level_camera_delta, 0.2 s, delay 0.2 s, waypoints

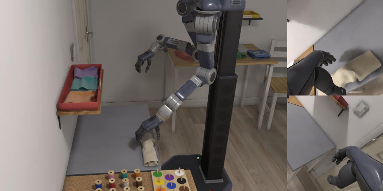R -3 740 1866, -18 98 -10, -85 -20 -49, 39, tips 15 20 124, 24 74 125, 6 74 125, -10 41 66, -22 39 59. L 29 872 1273, -1 100 0, 100 1 9, 84, tips 15 2 124, 21 -96 126, 4 -97 125, -12 -97 121, -28 -97 106. Base. Camera 942, 0 44 90, 100 0 0

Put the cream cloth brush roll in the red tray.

R500501500500500500501t500500500i500500500m500500500r500500500l500500500 L500502500500500500501t501500500i500500500m500500500r500500500l500500500 B500500500
